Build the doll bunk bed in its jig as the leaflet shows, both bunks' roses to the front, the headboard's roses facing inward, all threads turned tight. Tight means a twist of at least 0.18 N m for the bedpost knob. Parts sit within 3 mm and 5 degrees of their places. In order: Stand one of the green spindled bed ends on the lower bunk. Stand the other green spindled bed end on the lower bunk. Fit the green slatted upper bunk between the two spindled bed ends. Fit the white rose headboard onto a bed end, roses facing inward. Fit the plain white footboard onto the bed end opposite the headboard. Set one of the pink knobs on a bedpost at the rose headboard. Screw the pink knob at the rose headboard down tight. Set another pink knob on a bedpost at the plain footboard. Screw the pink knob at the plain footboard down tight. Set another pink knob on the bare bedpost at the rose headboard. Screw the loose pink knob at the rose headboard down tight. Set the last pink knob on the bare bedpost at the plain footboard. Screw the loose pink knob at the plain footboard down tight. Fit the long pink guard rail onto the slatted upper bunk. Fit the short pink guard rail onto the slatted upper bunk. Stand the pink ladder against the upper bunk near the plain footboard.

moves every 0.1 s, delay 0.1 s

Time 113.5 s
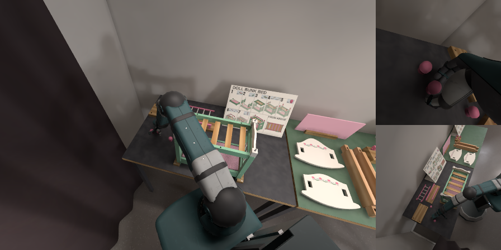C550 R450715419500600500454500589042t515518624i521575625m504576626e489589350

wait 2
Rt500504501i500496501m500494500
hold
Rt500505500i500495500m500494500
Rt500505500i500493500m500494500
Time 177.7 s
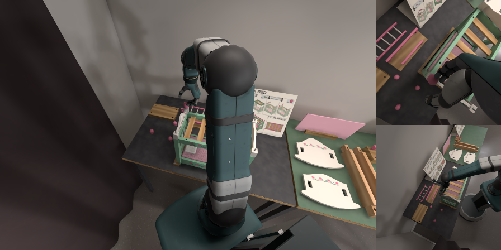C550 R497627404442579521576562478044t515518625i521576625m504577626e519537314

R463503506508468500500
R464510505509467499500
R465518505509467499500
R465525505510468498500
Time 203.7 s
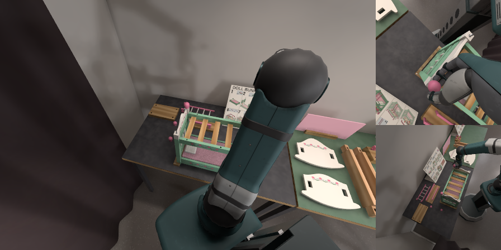C550 R587636378516580558479560423026t515526625i521567625m504566625e542534304

R505497500500456500500
R506499501500446500500
R506500503500441500500m500501500
R506500504500440500500i500499500
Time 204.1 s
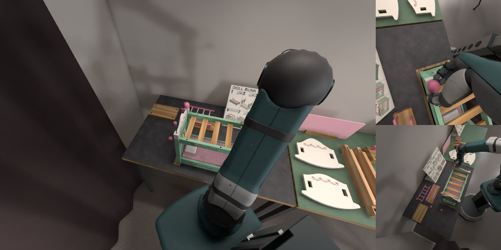C550 R588635378477580555530560426033t515523624i521571625m504569625e544534304

R505500505501440500500m500501500
R503500505501440500500i500500501m500501501
R502500506501440500500
R501500506500440500500
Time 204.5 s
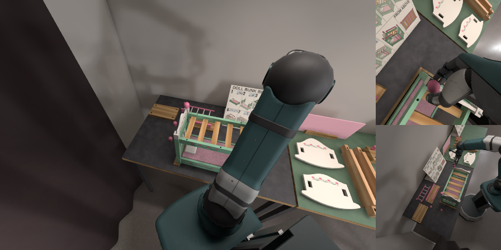C550 R588635379442580518576560476034t515522624i521571626m504571625e548537308

R499500507500440500500
R497500506500440500500
R496500505501440500500
R495500505501440500500i500500499
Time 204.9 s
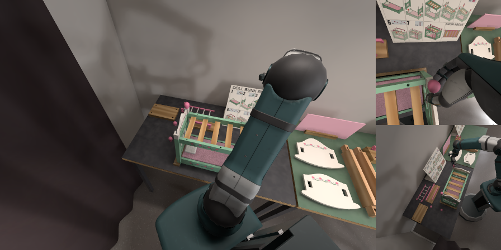C550 R588635380446580473572561535034t515522624i521571626m504571626e551540313

R495500504500441500500
R494500502500440500500
R494500500500440500500
R493499499500440500500
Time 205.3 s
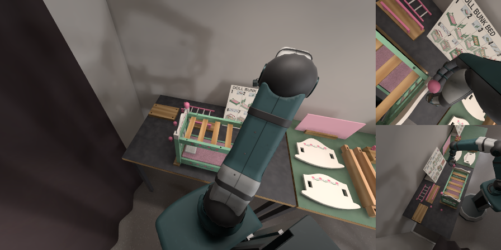C550 R587636380492580440511560579034t515522624i521571625m504571626e551542317

R493500498500440500500
R494500497500440500500
R495500495500440500500
R496499495500440500500
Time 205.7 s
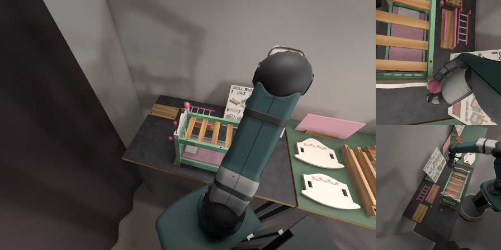C550 R587635380540580455447560560034t515522624i521571625m504571626e547541317

R498500494499440500500
R499500494499440500500
R500500494500440500500
R501500493500440500500
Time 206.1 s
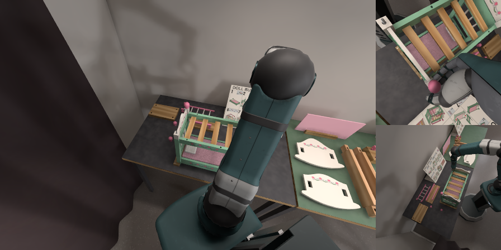C550 R587636379560580502420560498034t515522624i521571625m504571626e543537312

R503499494500440500500
R504499495499444500500
R503500497499464500500
hold
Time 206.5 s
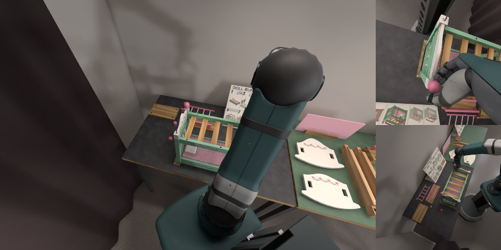C550 R587635378540580545447560441034t515522624i521571625m504571626e541535306

R500500501500498500500
hold
Rt500506500i500496500m501494500
R500501500
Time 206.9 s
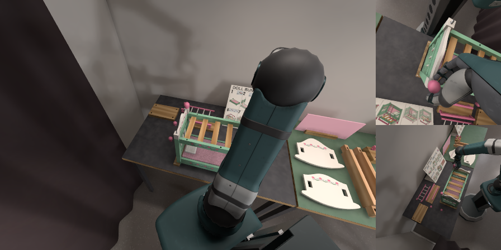C550 R587635379538580547450560438033t515523624i521571625m504570626e541535305

R500503500500501500500t500505500i500496500m500494500
R500503501500503500500t500505500i500501500m500500499
R500503501500506500500t501504499i500499500m500498499
R499502502500515500500t501511497i500495499m500496499
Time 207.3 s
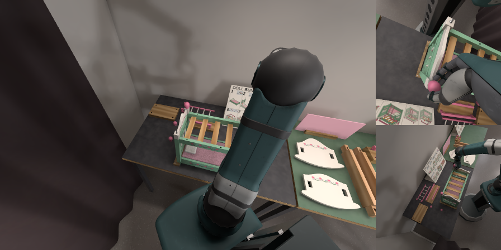C550 R587636379539580546448560439026t515527625i521569625m504567626e542535306

R498501502500525500500t502516495i499490498m500494498
R497500504500540500500
R497500505500553500500t502517496m501493498
R498500506500559500500t501514496i500493498
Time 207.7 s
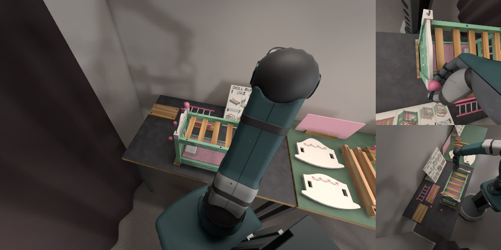C550 R587636379555580524427560468024t515528624i521566625m504566625e542536308

R500500507500560500500t501512497i500494499m500494499
R501500506500560500500t501514496i500493498m500493498
R503500506501560500500t501516496i500492498
R504501506501561499500t501516495
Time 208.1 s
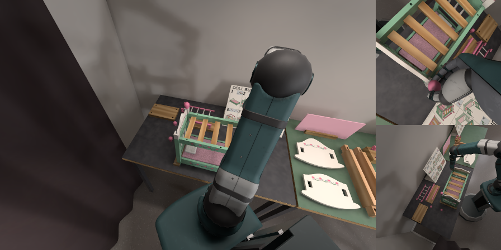C550 R587636380554580473428560535024t515528624i521566625m504566626e545539315

R505500505500561500500
R506500503500561500500
R507500502500561500500
R507500500500560500500
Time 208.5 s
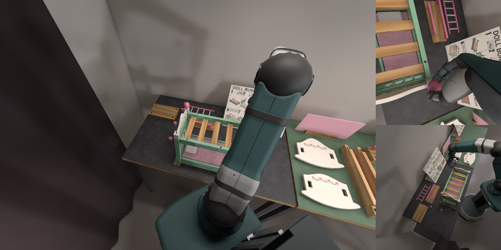C550 R587637380514580441481560577023t515528624i522566625m504566626e549542318

R507500499500560500500
R506500498500561500500
R506500497500561500500
R505500495500561500500
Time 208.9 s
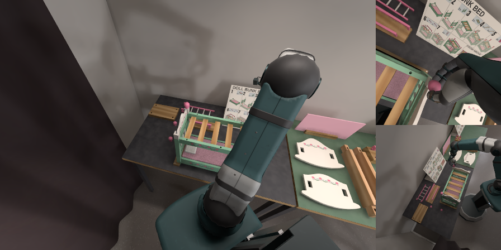C550 R588637380464580452548561564023t515528624i522566625m504566626e552542317

R504500495500560500500
R502500494500560500500
R501500494500560500500
R500500493500560500500
